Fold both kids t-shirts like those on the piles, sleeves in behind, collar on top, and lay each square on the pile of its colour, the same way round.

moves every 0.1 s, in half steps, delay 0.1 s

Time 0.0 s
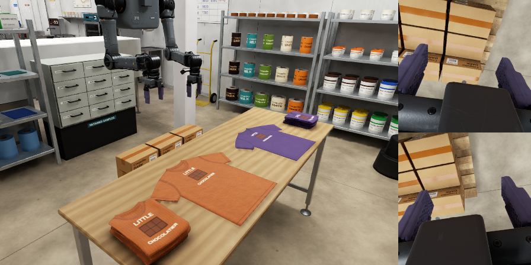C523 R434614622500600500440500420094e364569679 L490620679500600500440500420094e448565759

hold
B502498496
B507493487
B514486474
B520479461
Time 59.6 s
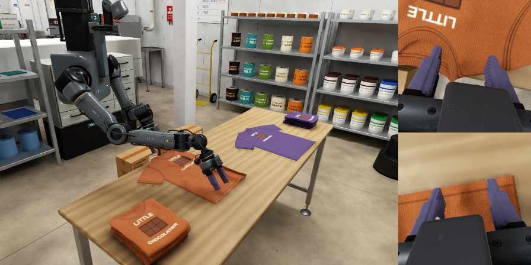C523 R525672498548579463439500420059e409626531 L446667571540587473445499417059e388649661

R503504503 L503504503
R504500504500500500488 L503502506500500500488
R503498506 L503500506
R503500506500500500495 L503500506500500500487
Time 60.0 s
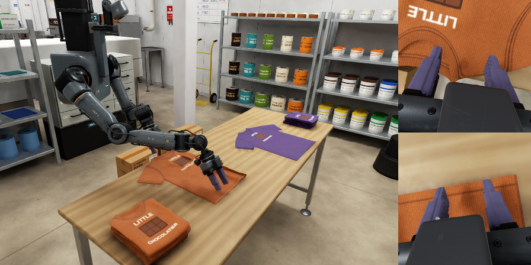C523 R525672499548579463439500420047e409625532 L446668572540587473445499417054e388650662

R504500504 L503500506
R504500504500500500494 L504500504500500500494
R503500506 L504500504
R503500506500500500494 L504500504500500500494
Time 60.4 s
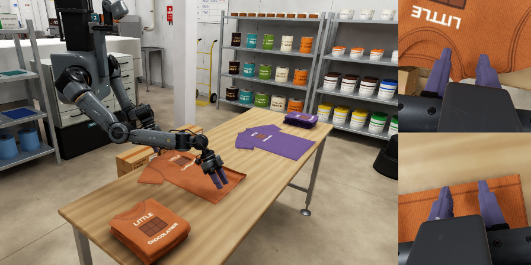C523 R526672500548579463440500420036e410625532 L447668573540587473445499417035e387650663

R504500504 L503500506
R504500504500500500494 L503500506500500500494
R503500506 L504498504
R503500506500500500494 L504498504500500500494
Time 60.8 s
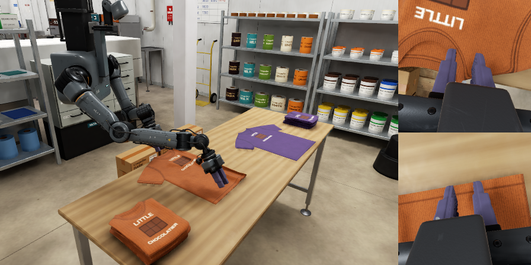C523 R527672501548579463440500420024e411624533 L447668574540587473445499417023e387650663

R503500506 L504500504
R504500504500500500494 L503502506500500500495
R506500506 L503500506
R504500507500500500496 L504500504500500500496
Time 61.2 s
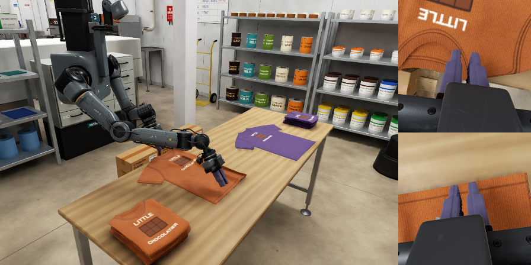C523 R528672502548579463439500420012e411624534 L448668575540587473445499417012e387650663

R503500506 L504500504
R503500503 L503500506
hold
hold
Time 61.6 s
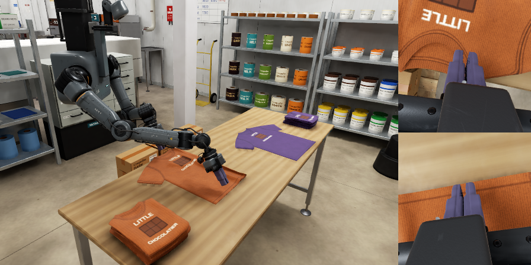C523 R529672503548579463439500420006e412623535 L449668576540587473445499417007e387651664

R500500500500500500494 L500500500501500499494
hold
L500500500500500500500
hold
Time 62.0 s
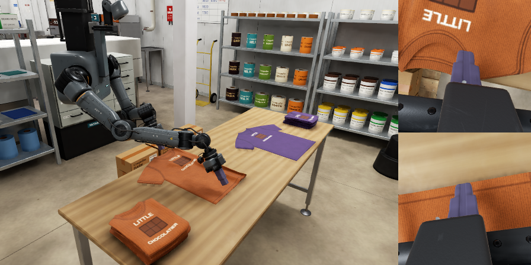C523 R529672503548579463439500420000e412623535 L449668576541587473445500417000e387650664

L500500500
hold
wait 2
R497502497499500499512 L497504492500502500512
R496502493499500499524 L491506483500502500524
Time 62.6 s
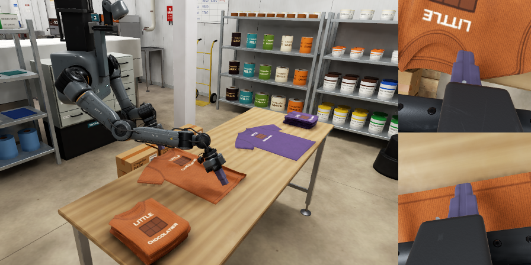C523 R529672503548579463439500420000e412623535 L449668576541587473445500417000e387650664

R493502487 L487508479499502499500
R494502486500500500535 L487508476499504499535
R493504487 L488510475500504500500
R494502489500500500526 L485510472500504500520
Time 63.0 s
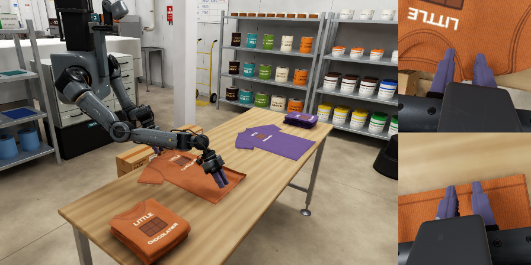C523 R527673501549579463439500420029e411624533 L447670571541587471443500418034e388650663

R494504489 L484510473
R494504489501500499511 L488510478499504499512
R494504492 L490512482
R497506494 L491512486500502500500
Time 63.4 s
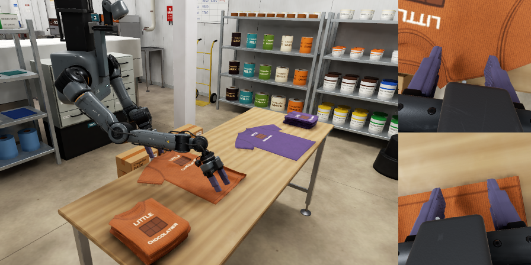C523 R526674498549579463439500420059e410625532 L444672566540586470440500420059e390648662

R500506497 L494512489500502500500
R501506499 L497512492
R503510500 L497514494
R500512500 L497516494
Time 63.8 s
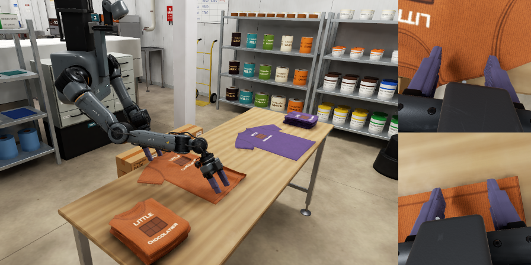C523 R526675498549579463439500420059e409625532 L442675563540586470440500420059e391648662

R500512500 L499516496
R500512500 L499514496
R503510500 L497512497
R501508499 L497510497
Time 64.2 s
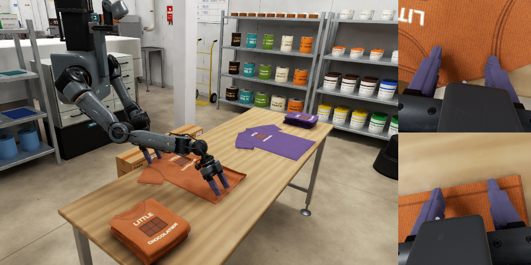C523 R526678498549579463439500420059e410625533 L442678562540586470440500420059e392647662

R500504500
hold
hold
R500504500 L500504500
R500506500 L500506500
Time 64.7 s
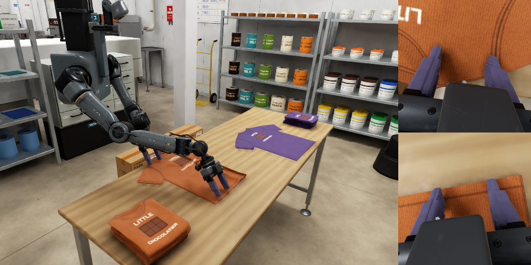C523 R526679498549579463439500420059e410624533 L442679562540586470440500420059e392647662

R500506500 L500506500
R500506500499500499493 L500506500500500500493
R500504503 L501506501
R500504506500500500490 L503506506500500500490
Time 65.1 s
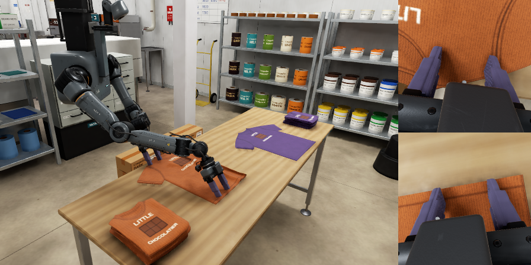C523 R526680498549579463439500420059e410624533 L442680562540586470440500420060e392647663

R503504506 L504506507
R503504506501500501490 L506506508
R503504508 L503506508501500501490
R502504507499500501496 L503506508501500501490
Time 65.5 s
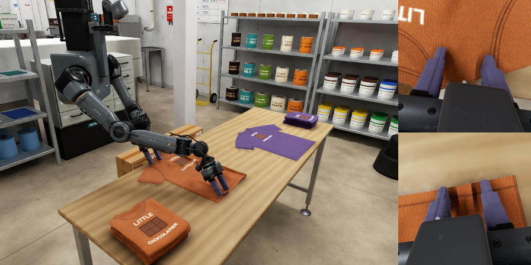C523 R527680498550578463439500420043e411624534 L442680562540586469440500420050e393648663

R502504507 L502506507500500500493
R503504506500500500494 L503506508500500500490
R503504506 L503506508
R502504507501500501494 L503506508501500501494
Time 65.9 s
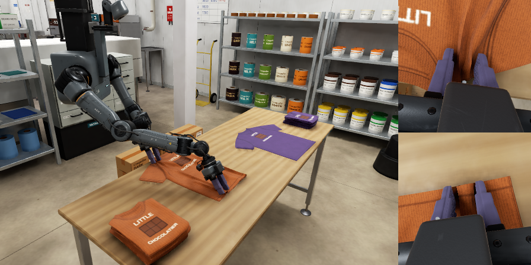C523 R528680500549578462439500420029e412623535 L443680564540586469440500420029e392648664

R502504507 L504506510
R503504506500500500494 L503506508501500501494
R502504507 L503506508
R502504507500500500494 L503506508500500500494
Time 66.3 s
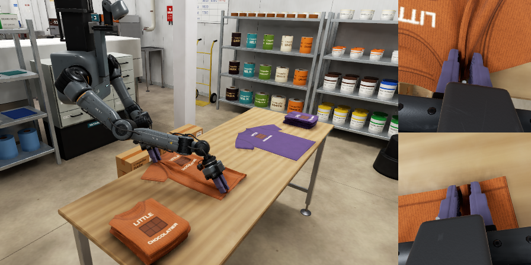C523 R529680501549578462439500420017e413622535 L444680565540586470439500420017e392648664

R502504507 L503506508
R502504507501500501496 L503506508501500501496
R502504507 L503506508
R503504506 L502506507
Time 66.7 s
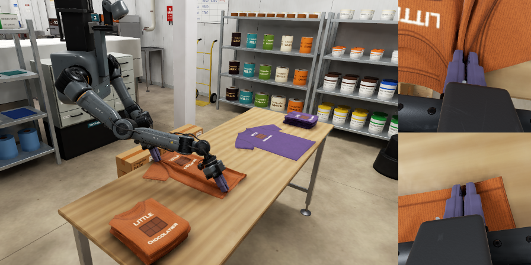C523 R529680502549578462439500421006e414621536 L445680566540586469439500420007e392648665

L502506507
hold
hold
R499504504500500500495
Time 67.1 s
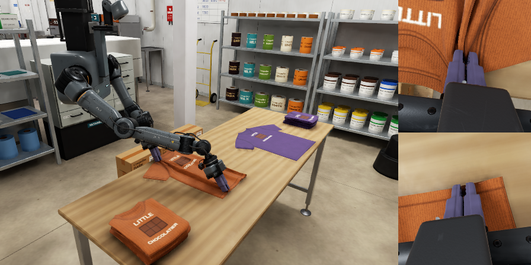C523 R530680502549579463439500421006e415621537 L445680566540586469439500421007e392649665

hold
R499504501
hold
hold
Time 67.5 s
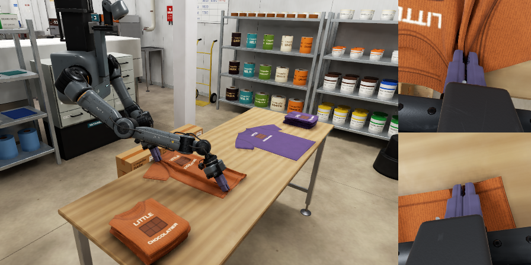C523 R530680502549579462439500421004e415621537 L445680566540586469439500421007e392649665

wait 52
L499506504500500500500e516492504
Le531484505
Le535480501
L500506503e535478498
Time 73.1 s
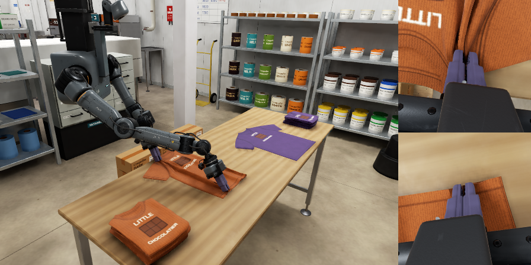C523 R530680503549579462439500421004e415621537 L445680566540586469439500421007e395647666

Le538474498
Le541470498
Le545466499
Le548460499
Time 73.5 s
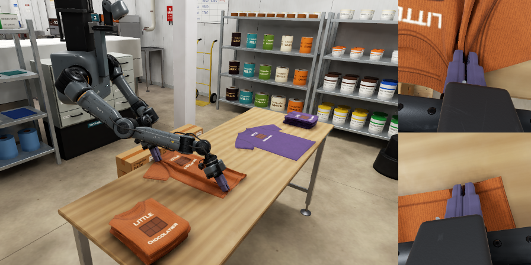C523 R530680503549578462439500421004e415621537 L445680566540586469439500421007e404641666

Le548454499
Le549448498
Le551444496
Le549438495
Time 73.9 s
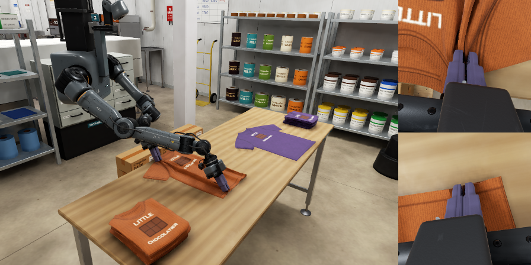C523 R530680503549579462439500421004e415621537 L445680566540586469439500421007e414631666

Le547434492
Le542430491
Le538428487
Le534424482
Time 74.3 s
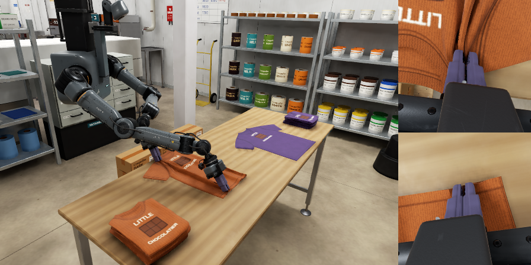C523 R530680502549579462439500421004e415621537 L445680566540586469439500421007e425617664

Le528426480
R499502501 L499502504e521432478
R500494503 L500496506e513456490
R501486504 L504486507e506480500
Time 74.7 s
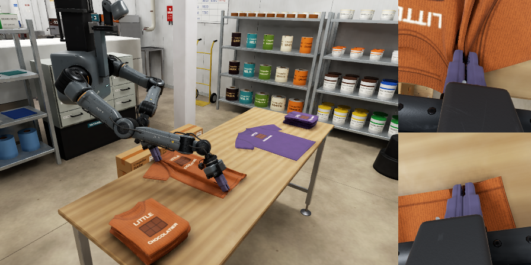C523 R530680503549579462439500421004e415621537 L445680567540586469439500421007e431601660

R504478504 L504478507e506486506
R507474507 L506474508
R509472508 L509472511499500499500
R510474513499500499500 L512468514
